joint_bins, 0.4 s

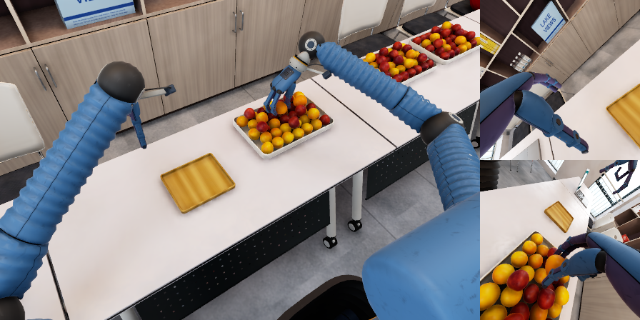R joints 77 53 -56 86 108 -87 -59, 783 -360 872, 0 0 -100, 0 100 0, 52, tips 15 10 145, 24 76 142, 6 78 142, -9 34 59. L joints 92 39 -60 105 58 -97 55, 782 163 1039, 0 0 -100, -100 0 0, 116, tips 15 27 139, 24 -111 142, 6 -111 142, -9 -31 71. Torso joints 239. Camera 127 282 1659, 52 -37 -77, -55 -84 4

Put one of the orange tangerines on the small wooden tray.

133 111 122 141 119 139 155 80 128 128 128 128 128 128 128 128 128 128 130 127 128 128 128 128 128 128 128 255 128 128 128 128 128 128 128 128 128 128 128 128 128
